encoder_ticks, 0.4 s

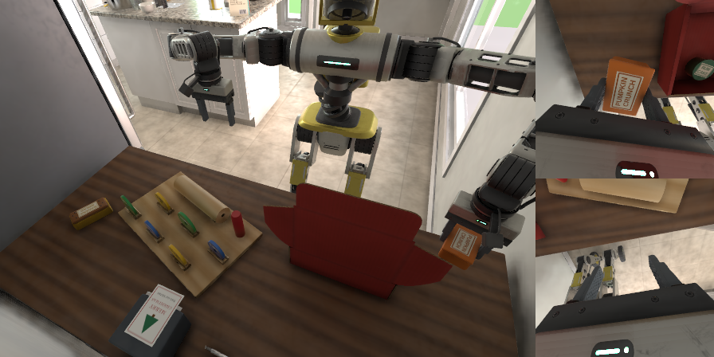R joints 93 78 -72 129 -76 106 -127, 310 -300 1053, 0 0 -100, 0 -100 0, 80. L joints 107 64 -115 93 97 -80 7, 458 372 950, 0 0 -100, -33 -94 0, 60. Torso joints 415. Base. Camera 914 131 1519, -64 -30 -71, -37 93 -6
3101,2936,1234,3518,1186,3250,604,80,3269,2772,738,3101,3153,1135,2130,60,415,0,0,2048

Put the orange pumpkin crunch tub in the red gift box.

3098,2938,1232,3520,1183,3247,603,80,3235,2593,766,3106,3176,1162,2432,57,418,0,0,2048
